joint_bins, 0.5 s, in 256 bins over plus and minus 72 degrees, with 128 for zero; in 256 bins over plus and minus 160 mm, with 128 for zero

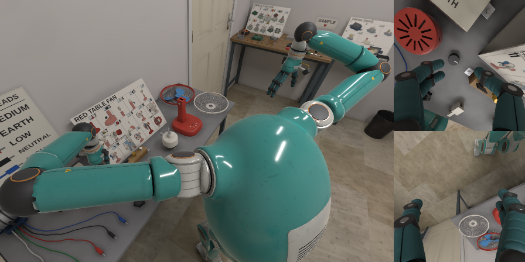R joints -56 98 111 129 -55 107 136, 244 -366 344, 0 0 -100, 0 100 0, 126, tips 0 -75 146, 12 74 147, -12 74 147. L joints 75 102 -73 109 -84 68 -1, 413 452 90, 0 1 -100, 89 -46 0, 52, tips 0 35 146, 12 -34 147, -12 -34 147. Torso joints 433. Base. Camera -169 351 796, 59 -38 -71, -52 -86 2

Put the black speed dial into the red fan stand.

128 128 128 128 128 128 128 255 128 128 128 128 128 128 128 128 128 123 127 125 129 124 121 127 91 128 125 128 128 130 128 128 130 128 128 128 128 128
